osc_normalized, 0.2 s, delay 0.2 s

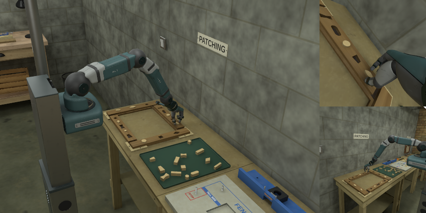R 698 164 38, 0 -1 -100, 97 24 0, 15, tips 15 26 124, 15 68 125, 7 44 73. Base. Camera -255 -1377 1073, 42 78 -46, 88 -47 0

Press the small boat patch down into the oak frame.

[-0.008, -0.007, 0.048, 0.000, 0.000, 0.000, 0.69, 0.000, 0.000, 0.000, 0.000, 0.000, 0.000, 0.000, 0.000, 0.000, 0.000, 0.000, 0.000]
